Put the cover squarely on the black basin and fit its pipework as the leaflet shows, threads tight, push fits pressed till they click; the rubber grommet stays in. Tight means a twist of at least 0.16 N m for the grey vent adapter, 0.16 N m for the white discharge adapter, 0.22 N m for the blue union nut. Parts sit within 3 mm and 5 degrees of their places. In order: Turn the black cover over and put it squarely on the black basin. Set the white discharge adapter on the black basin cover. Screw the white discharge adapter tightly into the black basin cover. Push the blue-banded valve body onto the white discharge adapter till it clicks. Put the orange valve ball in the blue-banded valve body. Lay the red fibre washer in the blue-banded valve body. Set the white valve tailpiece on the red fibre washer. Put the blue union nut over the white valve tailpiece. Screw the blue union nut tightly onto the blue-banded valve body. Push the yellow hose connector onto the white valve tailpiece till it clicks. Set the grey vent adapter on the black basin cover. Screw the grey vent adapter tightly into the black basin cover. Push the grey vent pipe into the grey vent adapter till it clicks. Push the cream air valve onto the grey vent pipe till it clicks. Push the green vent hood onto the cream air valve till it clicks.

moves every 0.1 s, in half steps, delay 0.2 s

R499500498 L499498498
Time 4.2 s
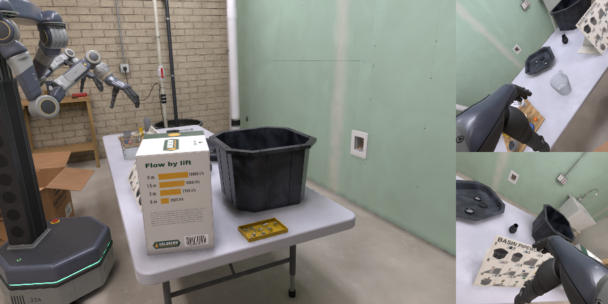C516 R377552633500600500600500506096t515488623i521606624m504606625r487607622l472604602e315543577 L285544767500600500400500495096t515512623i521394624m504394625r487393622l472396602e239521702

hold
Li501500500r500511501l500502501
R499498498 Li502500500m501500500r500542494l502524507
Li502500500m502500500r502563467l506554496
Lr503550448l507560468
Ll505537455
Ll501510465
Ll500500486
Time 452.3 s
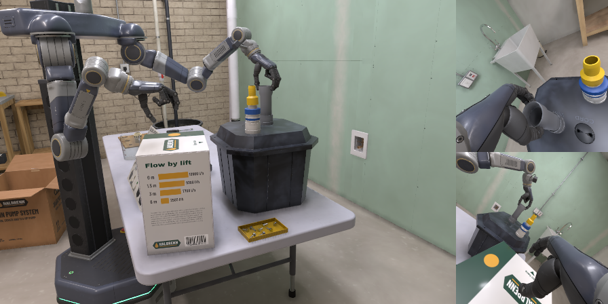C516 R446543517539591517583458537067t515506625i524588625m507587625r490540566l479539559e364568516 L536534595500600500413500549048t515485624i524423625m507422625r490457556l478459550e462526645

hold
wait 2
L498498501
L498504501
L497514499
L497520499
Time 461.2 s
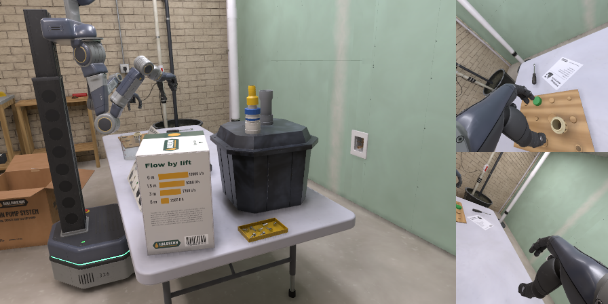C516 R425543664518591538538458582067t515506625i524588625m507587625r490540566l479539559e363568610 L330585833500600500440500420073t515497624i524409625m506409625r490459566l479461560e301562744

L496594505
L498586501
L499578498
L498556497
L499534498
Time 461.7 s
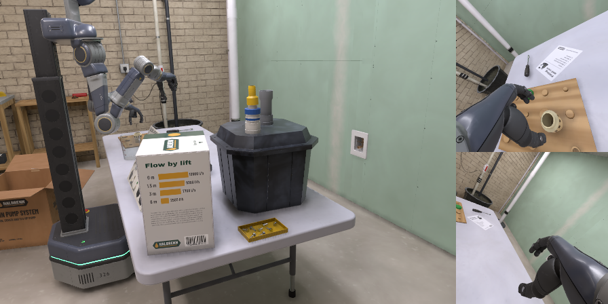C516 R425543664518591538538458582067t515506625i524588625m507587625r490540566l479539559e363568610 L329612835500600499440500420073t515497624i524409625m506409625r490459566l479461560e303564740

L499516498
hold
hold
hold
hold
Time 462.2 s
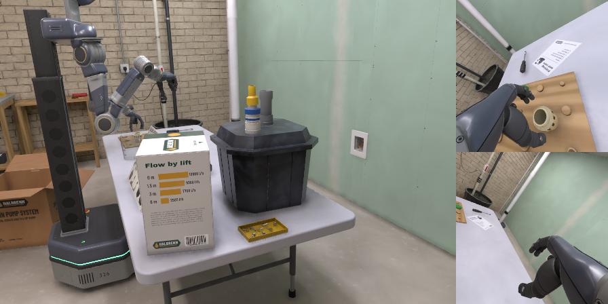C516 R425543664518591538538458582067t515506625i524588625m507587625r490540566l479539559e363568610 L329621835500600500440500420073t515497624i524409625m506409625r490459566l479461560e304564739

L501514497
L501530497
L499538498e494498506
L497540499t500496500i500504500m500504500
L497534499t500488500i500512500m500512500
L501524497t500488500i500512500m500512500
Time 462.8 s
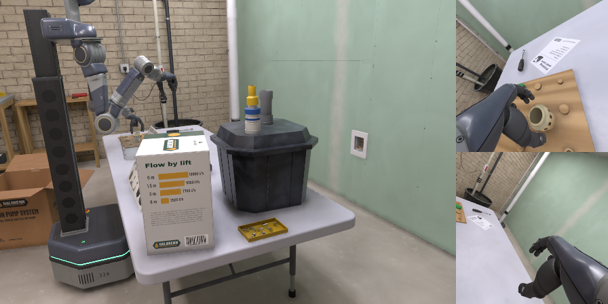C516 R425543664518591538538458582067t515506625i524588625m507587625r490540566l479539559e363568610 L329627835500600500440500420073t515497624i524409625m506409625r490459566l479461560e303564740

L501512497t500489500i500512500m500512500
Lt500502500i500505500m501500500
Lt501485498i499506499m500506498r500500499l500499499
Lt503468493i498512498m499513496r500500497l500500497
L499500498t504456487i498519496m499519494l501500497
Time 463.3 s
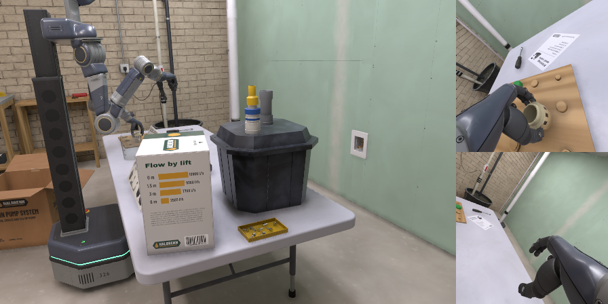C516 R425543664518591538538458582067t515506625i524588625m507587625r490540566l479539559e364568610 L329632835500600500440500420053t515489625i524422626m506421626r490459566l479461560e303564741

Lt504459488r500500497l501500497
Lt504457486i498523495m500522494r500500497l501499497
hold
Lr500500497l500500498
Ll500500498
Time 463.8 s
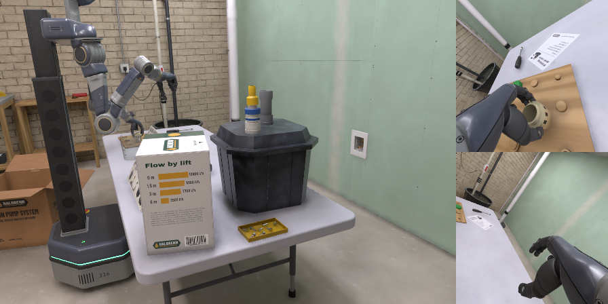C516 R425543664518591538538458582067t515506625i524588625m507587625r490540566l479539559e364568610 L329633835500600500440500420049t515485624i524422625m506421625r490460562l479461556e303564741

L499496498r500499497l500500498
L499474498
L500446500500502500500r500499498l500499499
L502418499501506502500
L505398497501508502500
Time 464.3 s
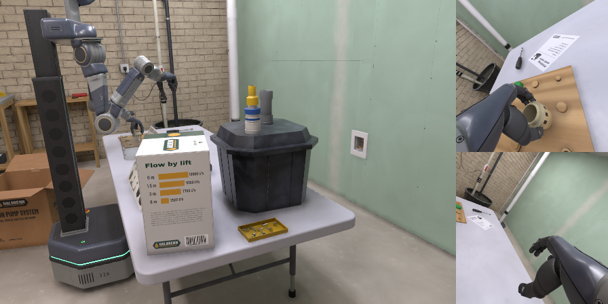C516 R425543664518591538538458582067t515506625i524588625m507587625r490540566l479539559e364568610 L329629835500600500440500420049t515485624i524422625m506421625r490459557l479460552e303564740

L512390492500510500500r499499499l500499499
L519392488499510498500
L530396483499512498500e491492515
L539400480500512500500e491490520
L550406475500512500500
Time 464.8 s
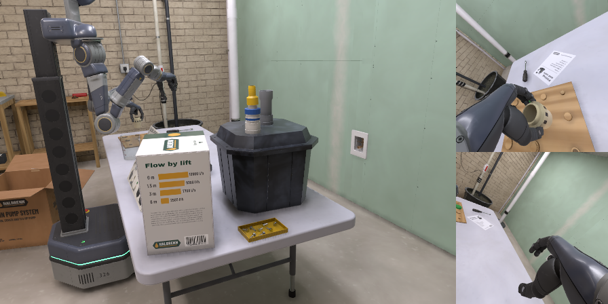C516 R425543664518591538538458582067t515506625i524588625m507587625r490540566l479539559e364568610 L333602833500600500434500425049t515485624i524422625m506422625r490458556l478459551e303564740

L561412469500514500500
L567422464500516500500
L573430463499516498500
L579436460499514498500
L582440457500514500500
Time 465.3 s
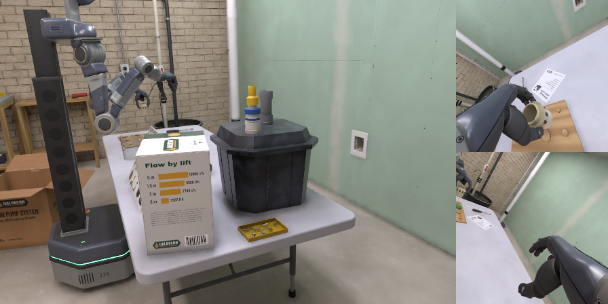C516 R425543664518591538538458582067t515506625i524588625m507587625r490540566l479539559e363568610 L349578825500600501424500435049t515485624i524422625m506422625r490458556l478459551e303562745

L584444456500514500500
L584446456499514498500
L583446455499514498500e522476543
L583444455500514500500
L584444456500514500500
